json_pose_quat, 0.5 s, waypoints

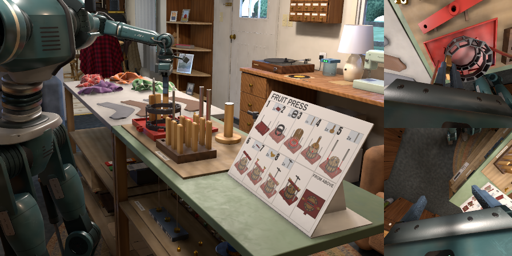R 382 -249 520, 0 0 -100, 0 100 0, 110. L 264 575 173, -1 -1 -100, 17 -99 1, 11. Base. Camera 797 -1127 519, -23 93 -28, 97 24 1
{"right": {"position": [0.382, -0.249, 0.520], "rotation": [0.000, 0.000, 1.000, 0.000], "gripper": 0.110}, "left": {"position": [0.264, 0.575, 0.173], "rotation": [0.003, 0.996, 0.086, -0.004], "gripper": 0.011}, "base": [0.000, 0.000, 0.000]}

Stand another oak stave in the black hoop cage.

{"right": {"position": [0.382, -0.250, 0.520]}, "left": {"position": [0.264, 0.575, 0.156], "rotation": [0.003, 0.996, 0.086, -0.003], "gripper": 0.000}}
